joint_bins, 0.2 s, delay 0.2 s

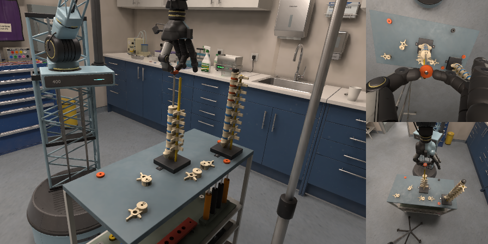R joints -22 29 4 84 0 67 -90, 706 311 400, -3 2 -100, -43 90 3, 24, tips 0 -26 158, 30 109 169, 0 21 160, -30 101 174. Torso joints 570. Camera 1521 -140 557, -79 49 -36, 50 86 6

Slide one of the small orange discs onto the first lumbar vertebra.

128 129 128 133 128 120 128 15 128 128 128 128 128 128 128 128 128 128 128 128 128
